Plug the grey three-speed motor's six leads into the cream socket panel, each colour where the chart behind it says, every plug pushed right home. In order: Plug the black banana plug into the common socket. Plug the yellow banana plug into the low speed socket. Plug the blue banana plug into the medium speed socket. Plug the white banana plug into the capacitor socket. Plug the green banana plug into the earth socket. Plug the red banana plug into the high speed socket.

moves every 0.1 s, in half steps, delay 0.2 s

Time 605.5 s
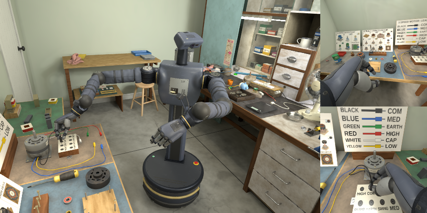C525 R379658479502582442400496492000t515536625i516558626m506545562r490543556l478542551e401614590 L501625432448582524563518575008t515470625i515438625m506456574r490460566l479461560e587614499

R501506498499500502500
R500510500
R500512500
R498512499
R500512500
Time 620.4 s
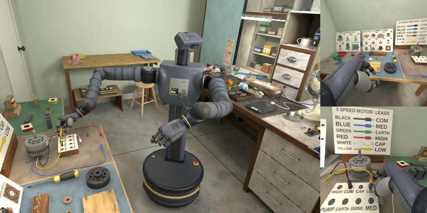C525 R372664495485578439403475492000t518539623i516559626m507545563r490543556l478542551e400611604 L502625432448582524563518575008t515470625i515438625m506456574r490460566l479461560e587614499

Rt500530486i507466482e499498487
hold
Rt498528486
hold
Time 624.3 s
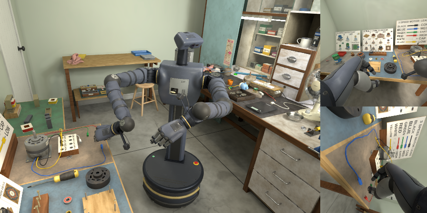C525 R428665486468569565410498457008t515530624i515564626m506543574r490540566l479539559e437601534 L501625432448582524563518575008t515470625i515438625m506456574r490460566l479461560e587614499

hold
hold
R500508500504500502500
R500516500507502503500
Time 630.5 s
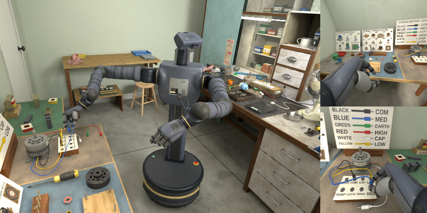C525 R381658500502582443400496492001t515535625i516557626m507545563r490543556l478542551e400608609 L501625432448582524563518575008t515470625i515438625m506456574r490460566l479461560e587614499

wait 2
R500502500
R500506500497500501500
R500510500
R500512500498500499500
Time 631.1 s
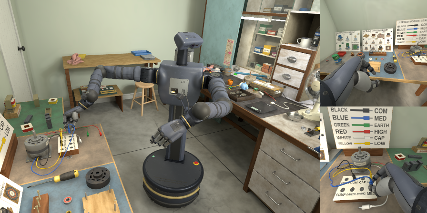C525 R381659500502582442400496492001t515535625i516557626m507545563r490543556l478542551e400608609 L501625432448582524563518575008t515470625i515438625m506456574r490460566l479461560e587614499

R500512500498500499500
R500512500
R500510500
hold
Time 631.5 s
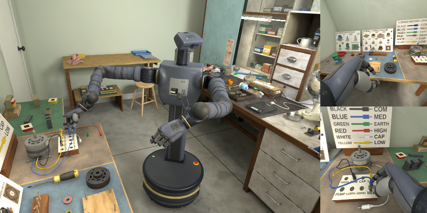C525 R381661500502581441400496492001t515535625i516557626m507545563r490543556l478542551e400609609 L501625432448582524563518575008t515470625i515438625m506456574r490460566l479461560e587614499

R499506502t502515495i502488496
Rt502517494i503486495
Rt502519493i503483494
Rt502520492i503481493
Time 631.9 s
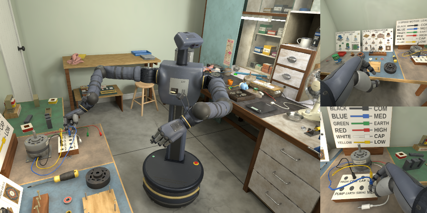C525 R381662500501580440400496492001t516535625i516557626m507545563r490543556l478542551e400609609 L501625432448582524563518575008t515470625i515438625m506456574r490460566l479461560e587614499

R500504500500500500500t503525489i504475489
R502508501500500504500t504532484i506467483
R502512501499500508500t504532484i507466482
R502512501499500506500
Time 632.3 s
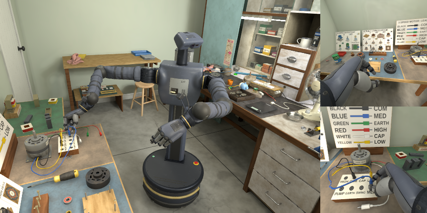C525 R381662500501580440400496492000t516537624i516558626m507545563r490543556l478542551e400609609 L501625432448582524563518575008t515470625i515438625m506456574r490460566l479461560e587614499

R502512501502500505500
R502510501502500505500
R502510501500500504500
R500514500501500507500
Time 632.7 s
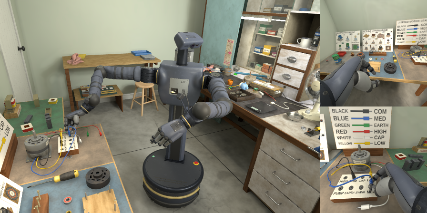C525 R381663500497580440401491492000t516538624i516558626m507545563r490543556l478542551e400609609 L501625432448582524563518575008t515470625i515438625m506456574r490460566l479461560e587614499

R500518500501500512500
R502522501501500513500
R502524501501500512500
R502528501502500510500
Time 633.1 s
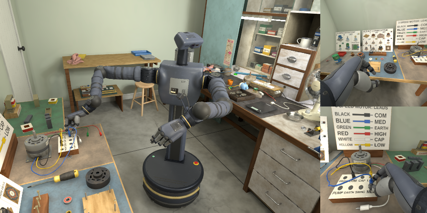C525 R381664500492579439402484492000t517538624i516558626m507545563r490543556l478542551e400609608 L502625432448582524563518575008t515470625i515438625m506456574r490460566l479461560e587614499

R503532499501500507500t499530485i507465481
R501526498500500504500
Rt500530485i507464480
hold
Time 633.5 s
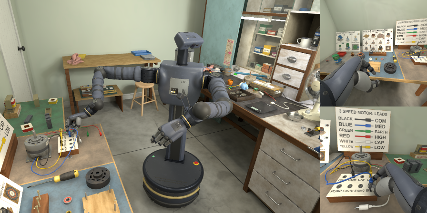C525 R381665500485577438403476493000t519539623i516558626m507545563r490543556l478542551e400610606 L502625432448582524563518575008t515470625i515438625m506456574r490460566l479461560e587614499

hold
R498512499503500499500t499516494i503480493 L498504499498500495500
R497504501500500500500t499500500i499500500 L502506501493500490500
R499502502t500499500i500501500 L508508506487500485500
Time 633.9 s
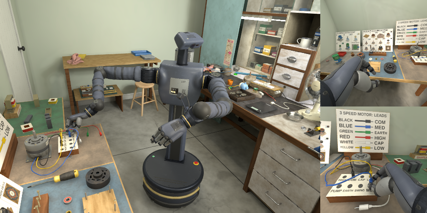C525 R382665500484577438404474493000t520539623i516558627m507545563r490543556l478542551e400610606 L502625432448582524563518575008t515470625i515438625m506456574r490460566l479461560e587614499

Rt500498500i500502500 L515512511481502478500
Rt500497499i500503499 L518512514478502475500
Rt498494500i499506499m500500502r500499502l500499501 L519512515478502475500
R501494503t496493501i499504499m500497504r500497503l501497503 L519514517479502473500
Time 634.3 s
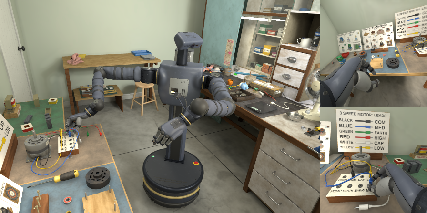C525 R381666500484576437404474493002t520536624i516561627m507545563r490543556l478542551e400610607 L505627434460591515566517573008t515470625i515438625m506456574r490460566l479461560e591614499

R503488508t496496501i499501499m500500505r500498506l501498505 L519516517477500472500
R503478517m500500504r500499504 L519516517476500474500
R505468522m500502505l500500502 L519516517476502474500
R503458528i500499500m500500506r500501504l500500502 L519514515477502472500
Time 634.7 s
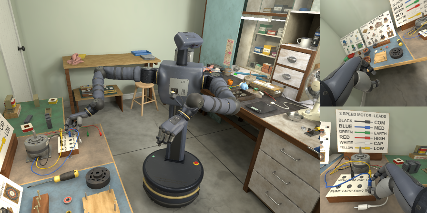C525 R382664502484577438404474493009t516530624i515565625m507543567r490540560l479539555e400610608 L509631437480598498570516570008t515470625i515438625m506456574r490460566l479461560e597613499

R500446530t499500500l500499502 L519516517477502472500
R492432532m499499503l500500502 L519516517477502472500
R488422532r500500502l501500502e513512550 L519516517477502472500
R486422531r500499501e514520543 L518516514478502475500
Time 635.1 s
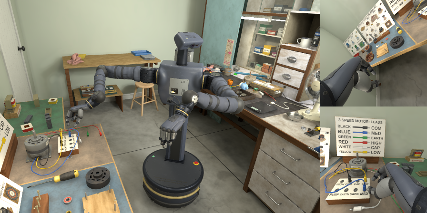C525 R382653508484577438404475493009t515530624i515564625m507544573r490541564l478539558e401610617 L514635440500598481574513566008t515470625i515438625m506456574r490460566l479461560e601611499

R486428527l500500501e509512535 L516516514482500477500
R491446520e507508518 L513512510486500483500
R494468513e503504512 L508508506491500490500
R496484505 L504502502495500496500
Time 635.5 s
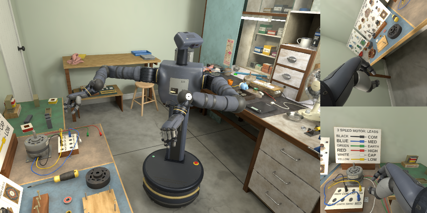C525 R379637514484576437404474493008t515530624i515563625m506543574r490540566l479539559e404613626 L519638442517592466577509564008t515470625i515438625m506456574r490460566l479461560e604610499

hold
R500498500
hold
hold
B501500494
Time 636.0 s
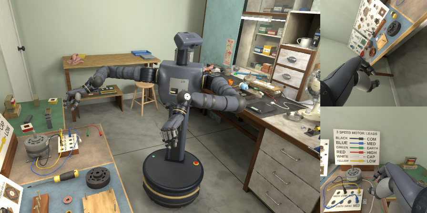C525 R378634515484577438404475493008t515530624i515563625m506543574r490540566l478539559e404613628 L520638442520591463577509563008t515470625i515438625m506456574r490460566l479461560e604610499

B502500484
B503500473
R497502503 L497500503 B505500463
L497500503 B506500453
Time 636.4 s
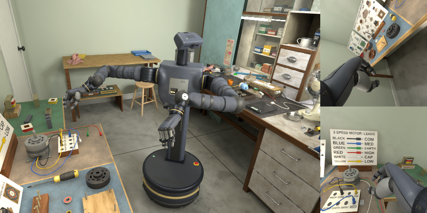C525 R376634520482577438403474496008t515530624i515563625m506543574r490540566l478539559e404613630 L515638443519591462579509561008t515470625i515438625m506456574r490460566l479461560e602610497

B507500444
R499500502 L497500501 B508500437
L497500501 B508499431
R499500502 B509499426
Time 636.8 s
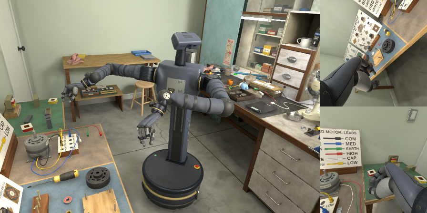C525 R363634544473577442404474511008t515530624i515563625m506543574r490540566l478539559e408613647 L488638446513591460587509548008t515470625i515438625m506456574r490460566l479461560e585610488

L499500502500502500500 B509499424
B510499424
B510499424
B509499426
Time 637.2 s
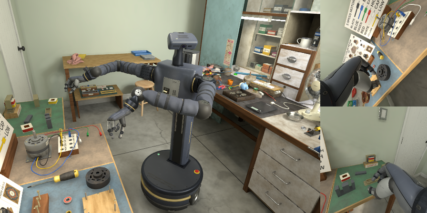C525 R351634583460577449409475532008t515530624i515563625m506543574r490540566l478539559e419613672 L451638459503591458596509526008t515470625i515438625m506456574r490460566l479461560e555610477

B508499429
L502498501 B508499435
B507499441
B506499450
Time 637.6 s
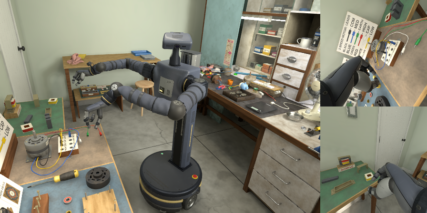C525 R349634623450577459419475552008t515530624i515563625m506543574r490540566l478539559e436613694 L418638479494591458600509504008t515470625i515438625m506456574r490460566l479461560e524610473

B505500459
R501498498 L503498497 B504500469
R502500496 B503500478
L502500496500498500500 B501500489
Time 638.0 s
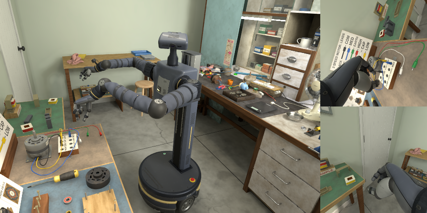C525 R353634648445576467427475563008t515530624i515563625m506543574r490540566l478539559e450613707 L400638496488591460599509489008t515470625i515438625m506456574r490460566l479461560e502610475

R500500496
L503500499
hold
hold
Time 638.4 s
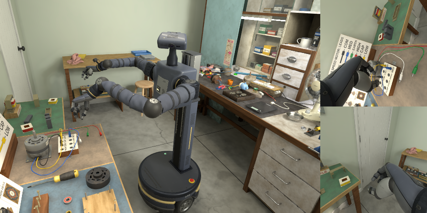C525 R354634652444576469429475566008t515530624i515563625m506543574r490540566l478539559e453613710 L397638499487591460599508487008t515470625i515438625m506456574r490460566l479461560e496610476

hold
R503498488500496500500 L499506502497500501500
R507496475500490500500 L499514502494500499500
R510494454501480498500 L498528505487502499500
R513492436502472496500 L496542509478502499500
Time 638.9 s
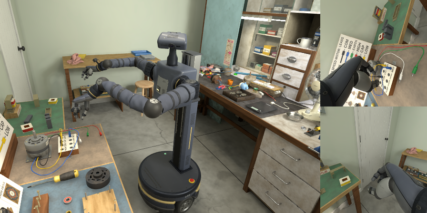C525 R354634651444577468428475565008t515530624i515563625m506543574r490540566l478539559e453613710 L397639499487590459599509487008t515470625i515438625m506456574r490460566l479461560e496610476

R514490423502468496500 L497554512472502499500
R516492420502466496500 L495560511470502498500
R517490418501464498500 L495562511470504500500
R517490418501464498500 L496560509471502500500
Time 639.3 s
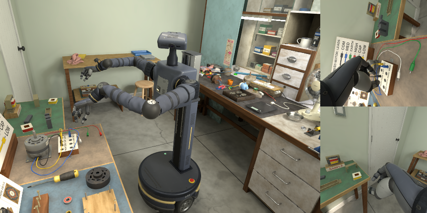C525 R357632638453578459417476550008t515530624i515563625m506543574r490540566l478539559e450612708 L397647500487583446599505485008t515470625i515438625m506456574r490460566l479461560e494613478

R517490418502466496500 L499554508478502499500e486514516
R515490417502466496500 L499544506483502499500e490512513
R516488415501464498500 L499530502489502500500
R516488415501464498500 L500520500496500500500
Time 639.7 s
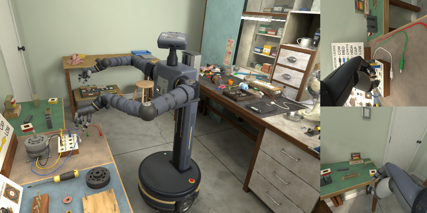C525 R361631619467580449406477525008t515530624i515563625m506543574r490540566l478539559e444609705 L396660502487571431598501482008t515470625i515438625m506456574r490460566l479461560e490618483

R515490417502466496500 L500508500
R515490417502466496500
R518490416501466498500e461476461
R517490418501466498500
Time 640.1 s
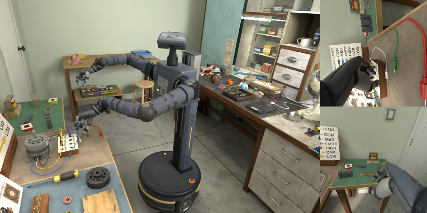C525 R365628600483581444402479499008t515530624i515563625m506543574r490540566l478539559e435606698 L395664502486567427598500482008t515470625i515438625m506456574r490460566l479461560e489620484

R515490421501466498500
R513494427502470496500
R508494447501478498500
R506494468500486500500
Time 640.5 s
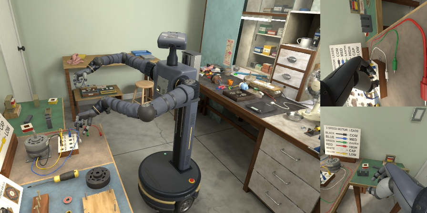C525 R370626581500582442406481473008t515530624i515563625m506543574r490540566l478539559e426601689 L395664502486567427598500482008t515470625i515438625m506456574r490460566l479461560e489620484

R504496486
hold
R502500501
hold
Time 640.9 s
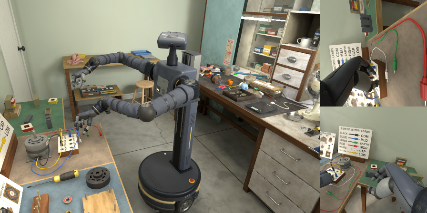C525 R371625573508582443409482462008t515530624i515563625m506543574r490540566l478539559e422599683 L395665502486567427598500482008t515470625i515438625m506456574r490460566l479461560e489620484

L500502500498500499500
R500500500 L500512500493500501500
L501524503488500501500
L502532501488500503500
